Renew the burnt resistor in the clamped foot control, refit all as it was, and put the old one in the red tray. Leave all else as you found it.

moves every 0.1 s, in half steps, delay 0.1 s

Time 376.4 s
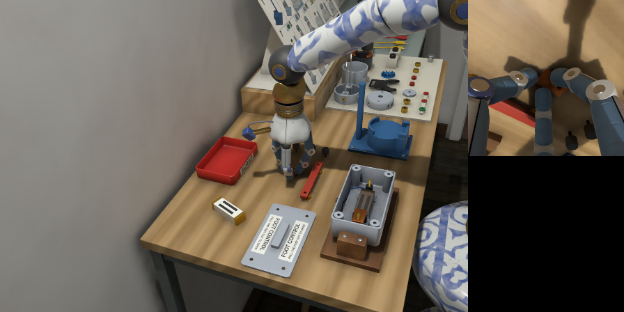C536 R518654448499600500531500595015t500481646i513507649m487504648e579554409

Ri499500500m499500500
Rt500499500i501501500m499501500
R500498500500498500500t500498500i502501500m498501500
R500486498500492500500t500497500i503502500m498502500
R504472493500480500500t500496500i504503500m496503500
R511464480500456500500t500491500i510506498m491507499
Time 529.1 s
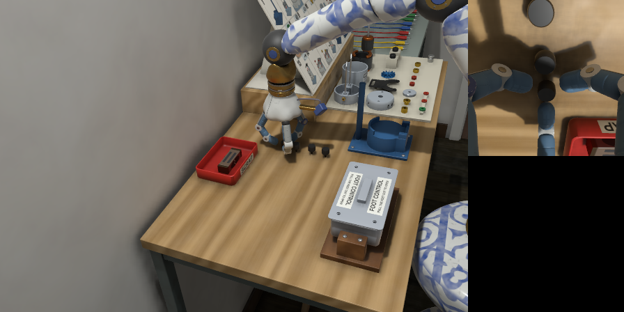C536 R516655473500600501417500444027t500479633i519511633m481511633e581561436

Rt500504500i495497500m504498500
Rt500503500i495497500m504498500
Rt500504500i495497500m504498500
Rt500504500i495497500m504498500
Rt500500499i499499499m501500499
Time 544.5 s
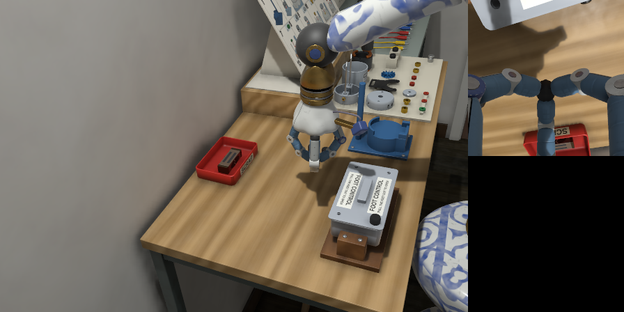C536 R529637425498600501404499472012t500486632i512507632m488507632e605545406

R512480400498518498500
R512482400498520500500
R513486407498518500500
R511494425498514500500
R508502448498510500500
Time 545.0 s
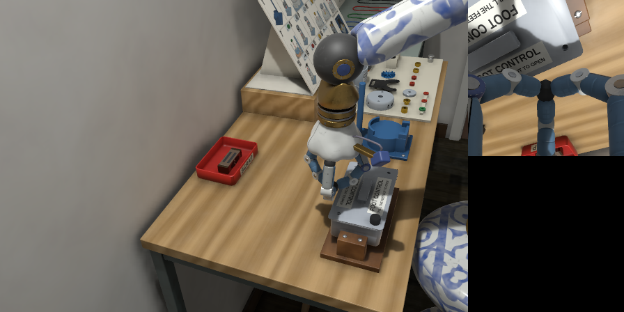C536 R532632398499600501401499489012t500486632i512507632m488507632e610544400

R504504474
hold
hold
hold
R500502502
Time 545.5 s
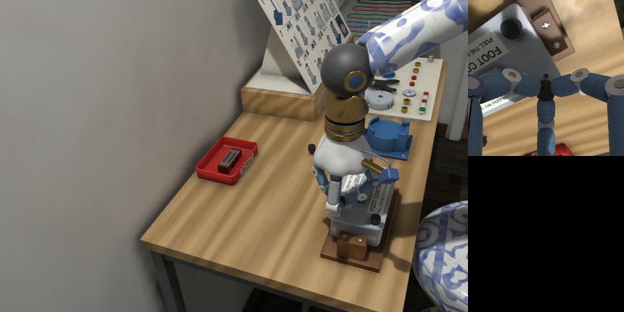C536 R533633393499600500400499492012t500486632i512507632m488507632e610544400

R498506502
R498508502
R500510502
R500510502
R500508500
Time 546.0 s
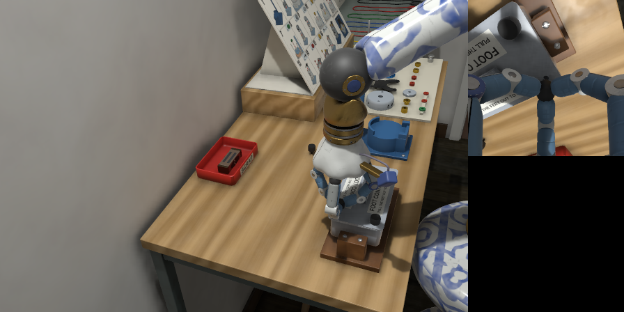C536 R533635394499600500400499492012t500486632i512507632m488507632e609544400

R500508500
R500510500
R500510500
R500510500
R500510500
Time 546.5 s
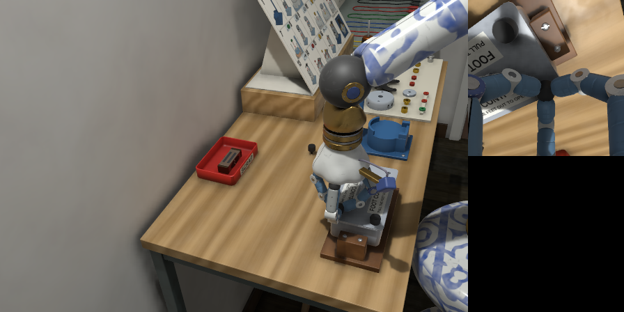C536 R533638394499600500400499492012t500486632i512507632m488507632e608544401

R500508500
R500506500
hold
R500500500
Ri481486481m518489484
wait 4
R500504500
R500508500t500520485i476484474m523486477
R500512500t500521483i475483472m524485475
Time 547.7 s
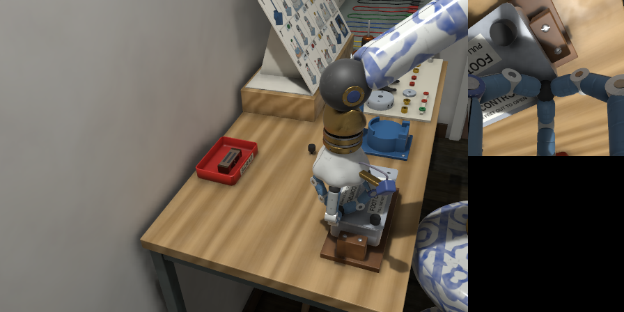C536 R533639394499600500400499492012t500486632i512507632m488507632e607544401

R500516500
R500520500
R500522500i473485472m525485474
hold
hold
R500514500
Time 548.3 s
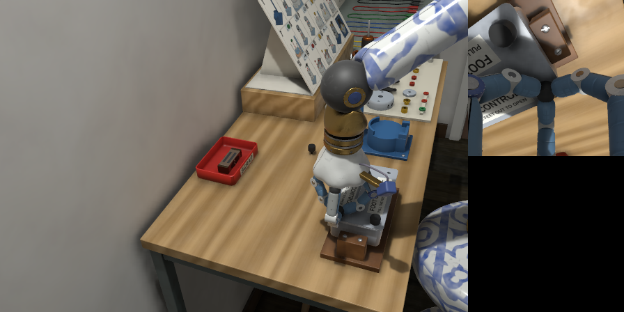C536 R533639394499600500400499492012t500486631i512507632m488507631e607544401

R500508500
R500502500
R500498500
R500496500
Rt500519484i475485474m524486476
hold
Rt500521483i474485472m525485474
hold
hold
R500500500
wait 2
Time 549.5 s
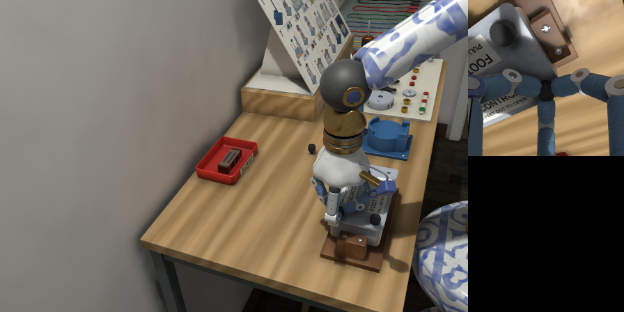C536 R533639394499600500400499492012t500486632i512507633m489507632e607544401

hold
R500498500t500513490i482489484m517490485
R500496500t500502499i496498498m504498498
Rt500499500i501500500m499500500
Rt500498500i501501500m499501500
Rt500498500i502501500m498501500
R500496502t500498499i502501499m498501499
R500480502t500493500i506504500m494504500
R499468506t500494500m494503500
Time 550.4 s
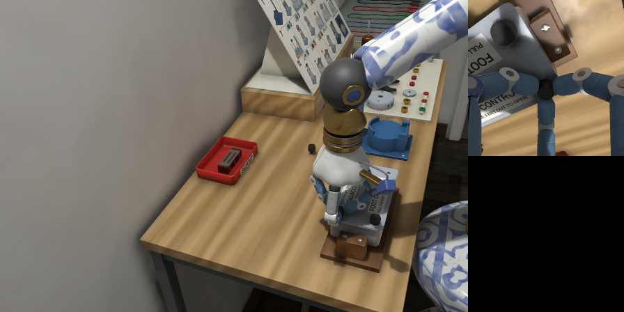C536 R533638394499600500400499492018t500483632i515508633m486508632e608544401

R500476527500494500500
R500492553500488500500i502501500
R498506580500484500500
R498516598500480500500
R498522606500478500500
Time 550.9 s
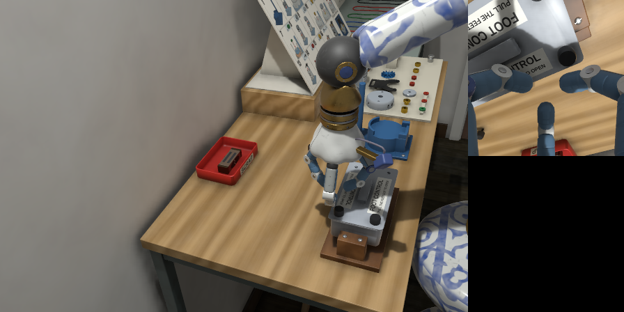C536 R532635408499600500402499482029t500477633i520512633m481511632e609544402

R498526606500478500500
R498526606502480500500
R498528606502480500500
R499530604502478500500
R499530604502478500500
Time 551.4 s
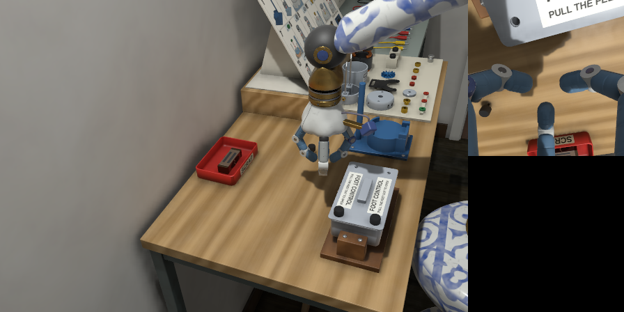C536 R532642437499600499407499462029t500477633i520512633m481511632e601546411

R499530602502478500500
R498530600502480500500
R497526585502482500500
R498518563502486500500
R501510533
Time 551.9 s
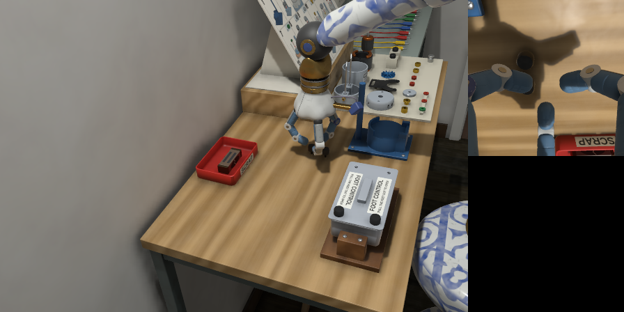C536 R532650463499600499416499446029t500477633i520512633m481511632e593551424

R499504512
R500500500502500500500
hold
hold
R496508499
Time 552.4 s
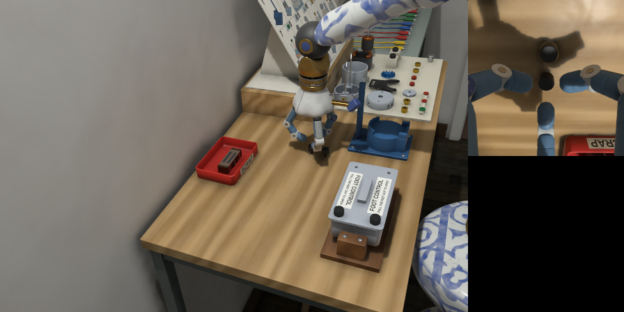C536 R533650466499600500417499444029t500477633i520512633m481511632e592551424

R496518501
R498524502
R500520500
R500512500
hold
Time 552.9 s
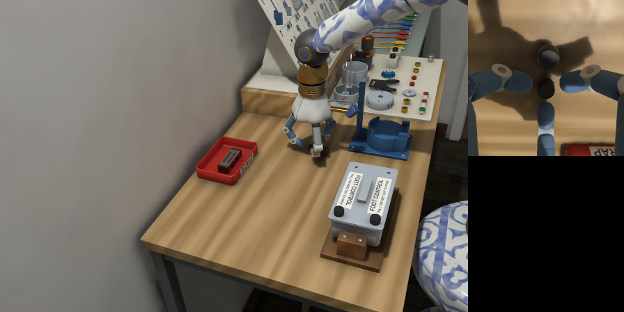C536 R532655466499600500417500444029t500477633i520512633m481511632e590552426

hold
hold
Rt500506500i495497500m504498501
hold
Rt500505500m504498500
Rt500504500i495497500m505497500
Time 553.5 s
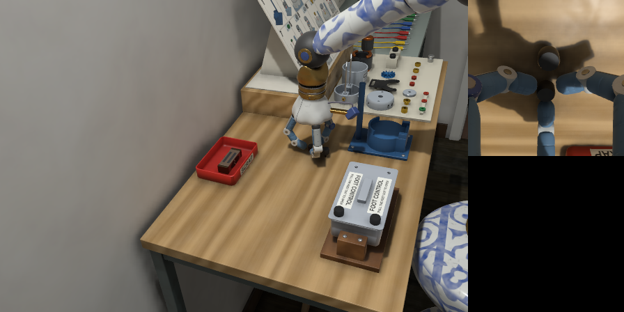C536 R532655466499600500417499444020t500483633i515509633m484509633e590552426

Rt500503500i495497500m505497500
Rt500504500i495497500m505497500
Rt500500499i499499499m501499499
Rt500505496i491495493m509495493
Rt500511491i484491486m516491486
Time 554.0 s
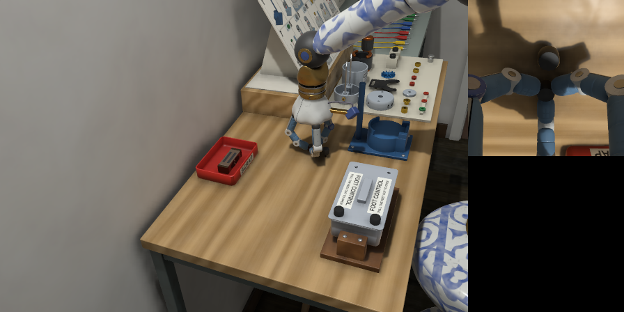C536 R532655466499600500417499444013t500485632i512507633m488507633e590552426

Rt500515488i480488481m520488481
R500498500t500515489
R500494500
R500490500500500498500
R500488500
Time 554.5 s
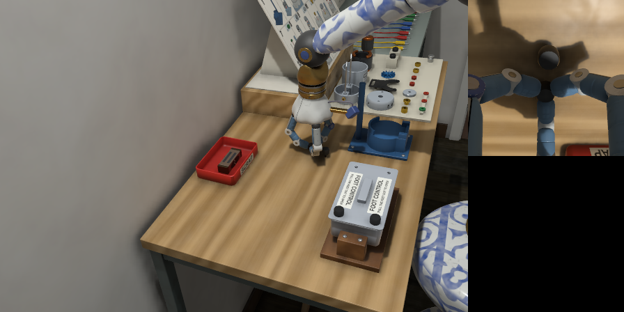C536 R532654466500600501417500444012t500486632i512507632m488507632e591552426

R498486500
R500484500
R500488500
hold
hold
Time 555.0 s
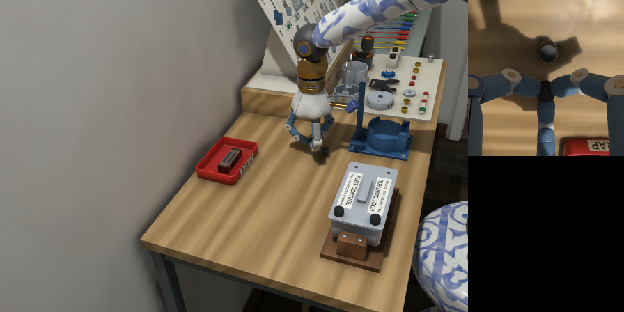C536 R532651466500600501417500444012t500486632i512507632m488507632e591552425

hold
R512478484500506500500
R524456465500514500500
R538448441502522500500
R548452425500526500500
R554458416498526500500
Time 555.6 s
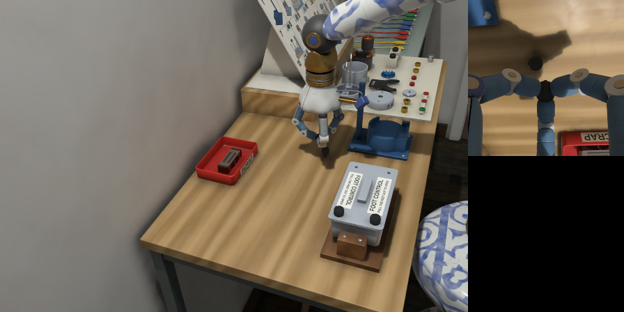C536 R538643456499600502411500455012t500486632i512507632m488507632e602546413

R559464413498526500500
R559468411498526500500
R559472411498526500500
R557478410498526500500
R554484416498526498500
